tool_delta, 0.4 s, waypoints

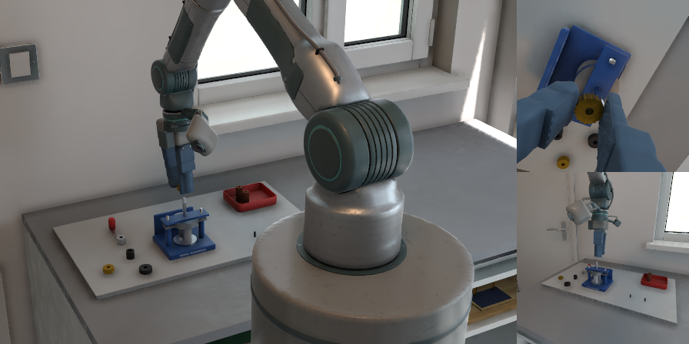R -147 818 1652, 8 99 -11, 61 -14 -78, 23. Base. Camera 977, 1 43 90, 100 -1 0

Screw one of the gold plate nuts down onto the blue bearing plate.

R541518503499512422491 B500500500
